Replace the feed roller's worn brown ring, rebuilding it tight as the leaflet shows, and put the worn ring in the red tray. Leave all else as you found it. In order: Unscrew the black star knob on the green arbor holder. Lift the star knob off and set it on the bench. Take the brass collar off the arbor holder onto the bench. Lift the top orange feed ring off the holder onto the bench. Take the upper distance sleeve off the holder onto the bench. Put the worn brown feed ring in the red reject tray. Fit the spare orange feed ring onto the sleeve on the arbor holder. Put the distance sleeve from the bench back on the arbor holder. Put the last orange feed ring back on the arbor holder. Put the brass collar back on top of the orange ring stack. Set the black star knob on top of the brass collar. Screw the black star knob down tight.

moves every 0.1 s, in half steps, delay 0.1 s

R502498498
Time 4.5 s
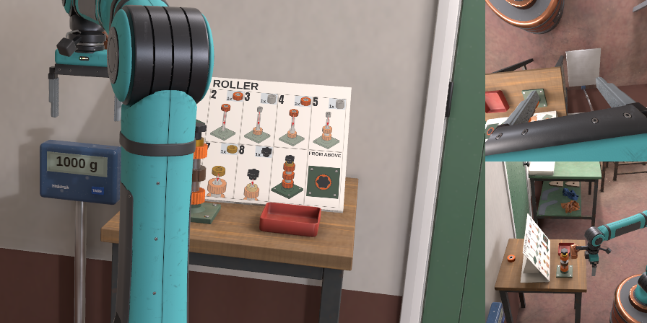C514 R428579617500600500400500503110

E510490
E535467
E567438
E593415
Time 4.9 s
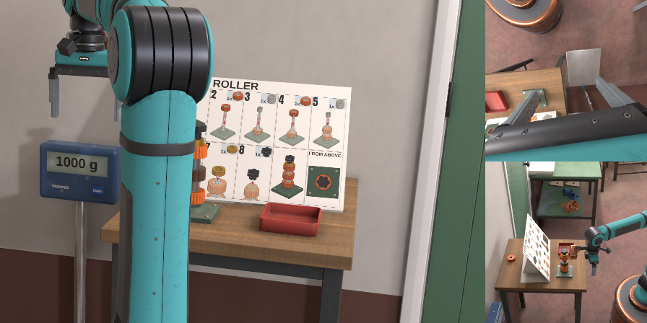C514 R428579617500600500400500503110

E599409
E582425
hold
hold
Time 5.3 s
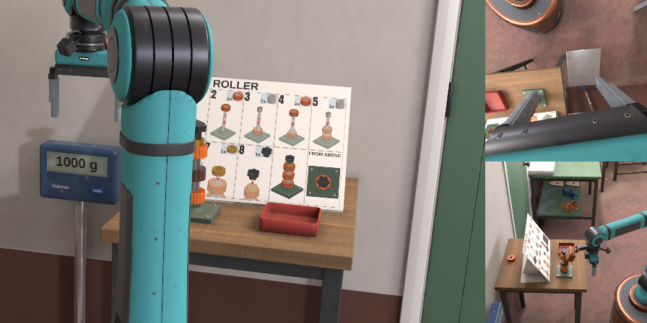C514 R428579617500600500400500503110

hold
hold
hold
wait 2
R506492514500502500500
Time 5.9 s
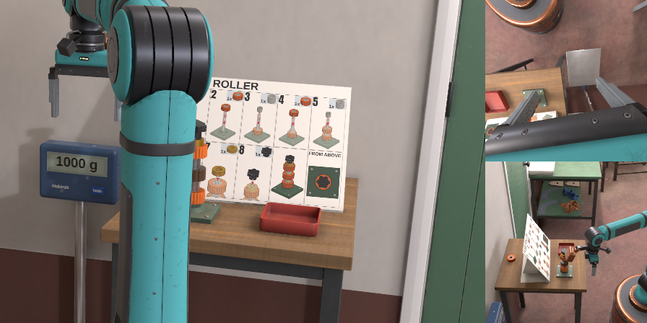C514 R428579617500600500400500503110

R515484536500504500500
R528472569500510500500
R539462599500514500500
R547456620500516500500
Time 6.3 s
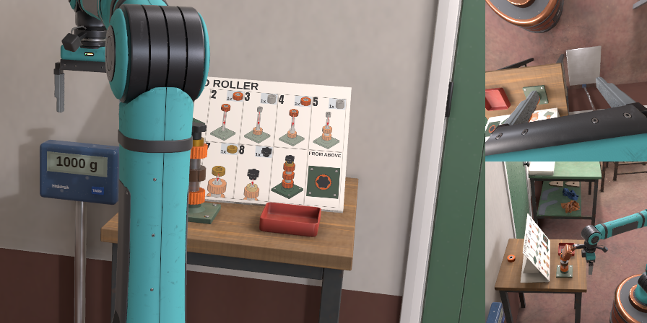C514 R430577623500600500400500505110

R550452629500516500500
R554452634502518500500
R555450635502518500500
R554450634502518500500
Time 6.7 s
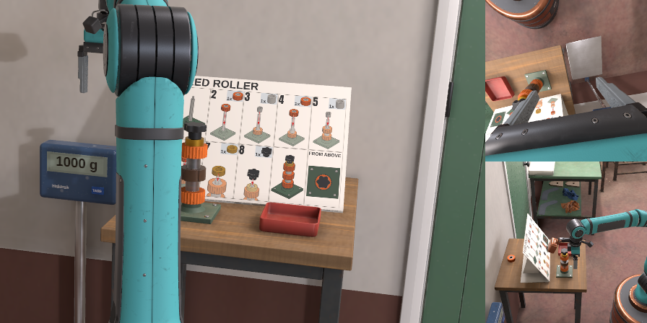C514 R437570643500600500401500514110

R553450633500518500500
R551454627500516500500
R546458617500516500500
R537466592502512500500
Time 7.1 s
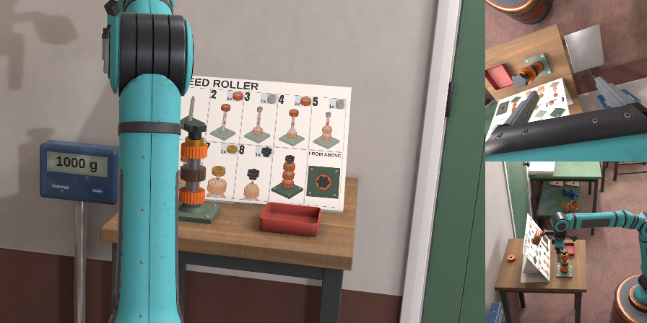C514 R445563664499600500403500523110

R527474566502510500500
R516484537
hold
hold
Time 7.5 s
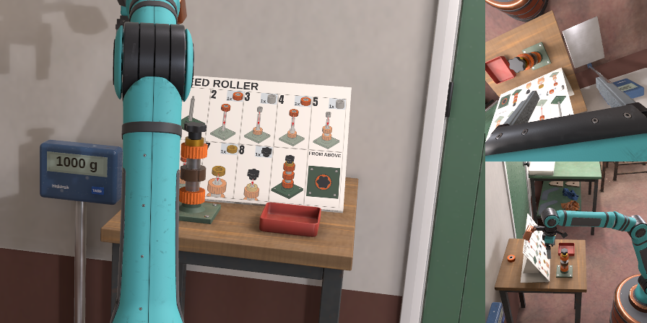C514 R449559674500600500404499528110

R502496499
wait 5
R501494496
hold
hold
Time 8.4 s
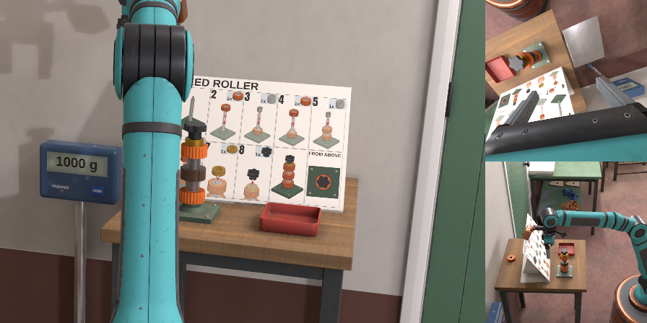C514 R450559675500600500404500529110

hold
hold
B500499501
B500496503
R503498497 B499491505
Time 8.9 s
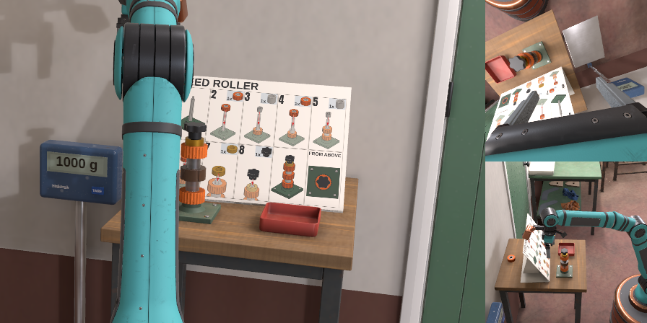C514 R449559675500600500404500528110

B499485508
B498480512
B498475515
B498471518
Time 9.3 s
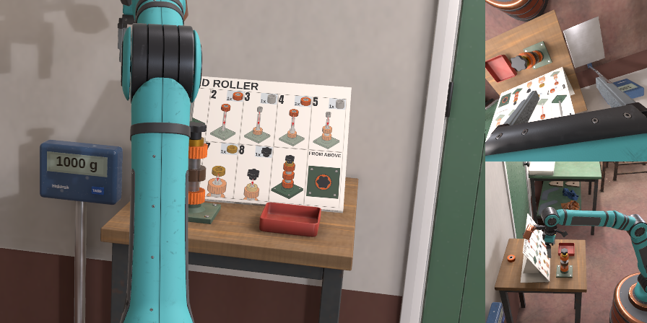C514 R451559673500600500404500526110

B498466520
B497461523
B497456526
B497452529
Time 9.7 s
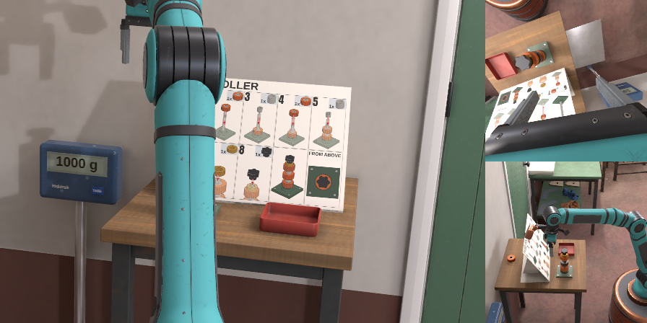C514 R453559671500600500402500521110

B497448531
B497444533
B497440535
B496437537
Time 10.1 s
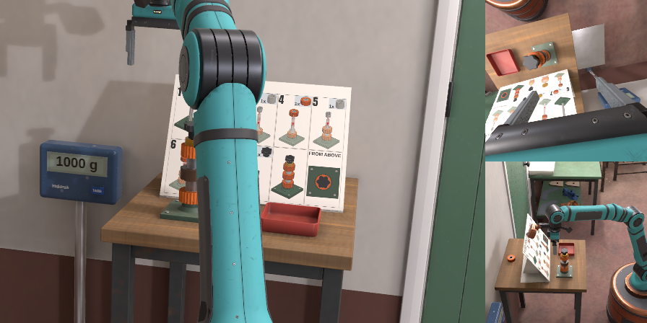C514 R457559667500600500401500512110

B496434539
B496431541
B497428543
B497426544
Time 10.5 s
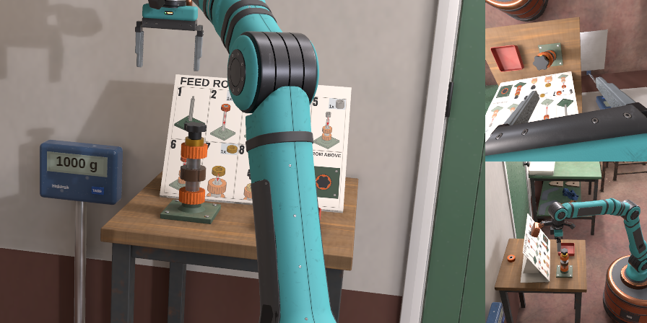C514 R463559662500600500400500501110

B497424545
B496423546
B496422547
B496421547
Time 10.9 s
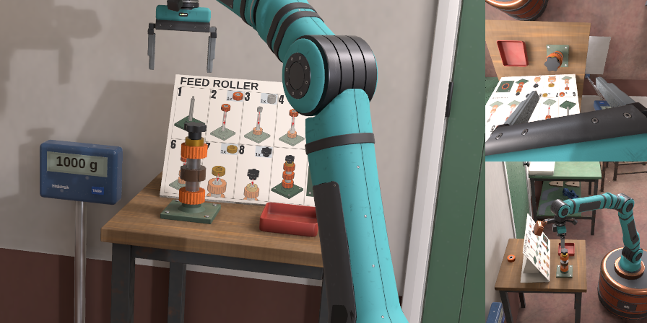C514 R470559658500600500401500489110

B497420548
B497419548
B496419548
B496420547
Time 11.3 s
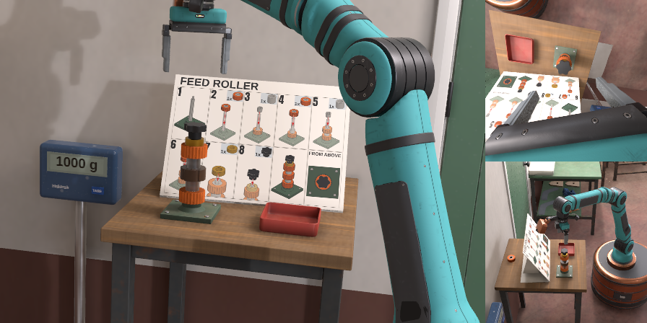C514 R478559654500600500403500475110

B496421547
B497421547
B496423546
B497425545
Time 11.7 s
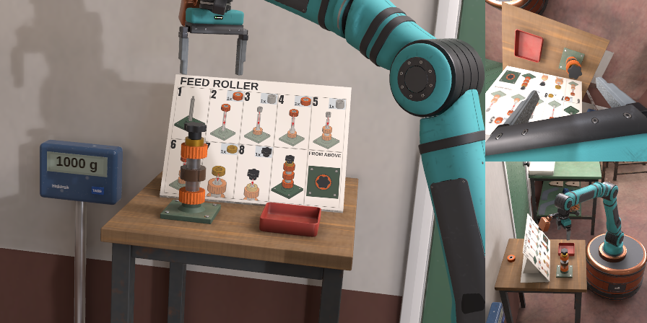C514 R488559651500600500408500461110

B496427543
B497429542
B496431541
B497434539
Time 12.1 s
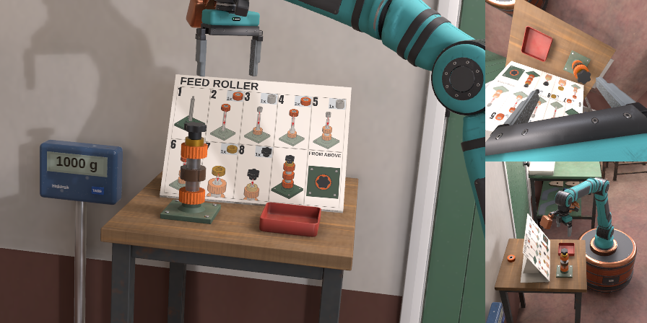C514 R495559650500600500413500452110

B496438537
B497442535
B497445533
B497449530
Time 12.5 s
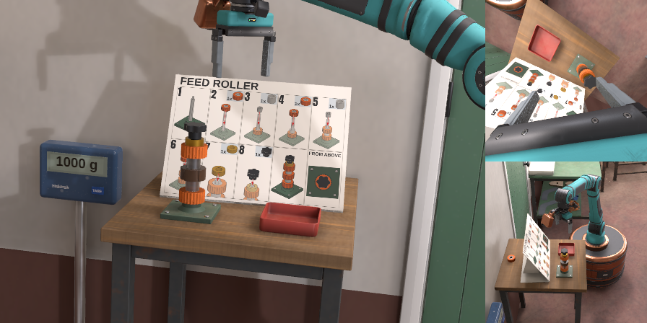C514 R503559650500600500419500441110

B497453528
B497457525
B497462523
B498467520
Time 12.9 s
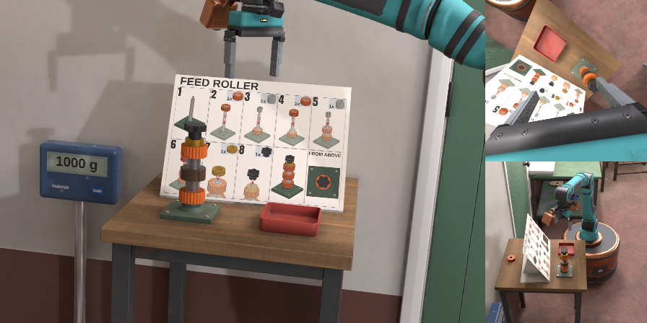C514 R508559651500600500424500435110

B498472517
B498476514
B499481511
B499486508
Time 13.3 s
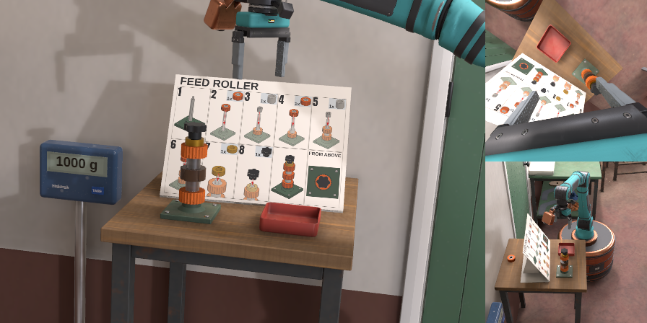C514 R511559651500600500426500432110

B499492505
hold
hold
hold
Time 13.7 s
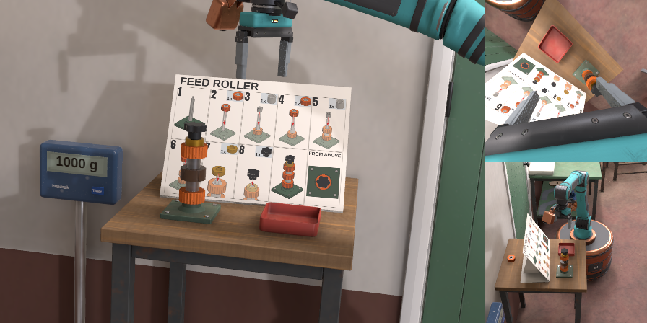C514 R512559651500600500428500431110

hold
R500498500500502500460
R492502500500514500460
R477510501500532500460
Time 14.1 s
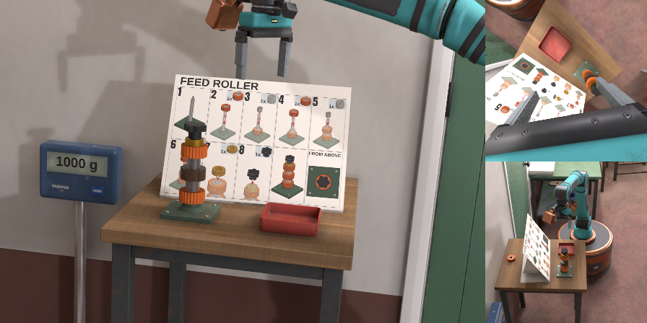C514 R512559651500600500427500431109

R455522502500564500479
R433532501500592500500
R414540502500612500500
R408544502500622500500
